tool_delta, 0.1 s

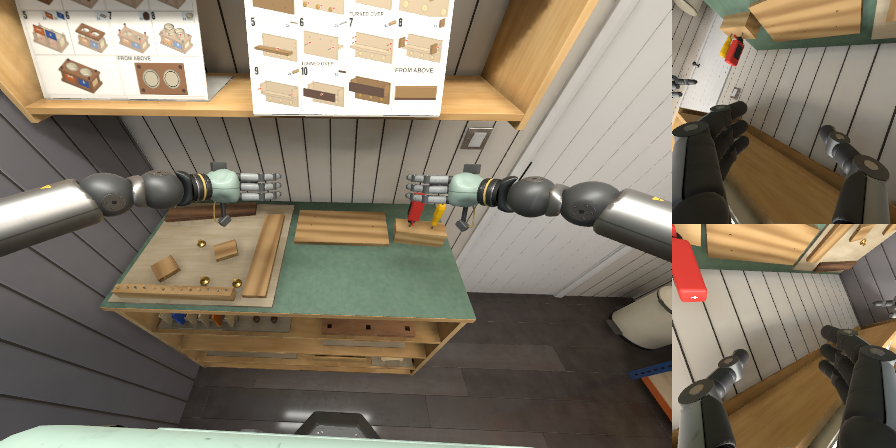R 232 402 513, -60 41 68, -80 -30 -53, 83, tips 0 -51 145, 23 50 147, 0 50 146, -23 50 147. L -193 404 525, 65 41 64, -76 29 59, 84, tips 0 52 145, 23 -50 147, 0 -50 147, -23 -50 147. Base. Head 2 47. Camera 1641, 0 73 68, 100 0 0

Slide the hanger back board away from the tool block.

R541486534503509507501t500499500i500500500m500500500r500500500 L541514534497508493501t500500500i500500500m500500500r500500500 E499500
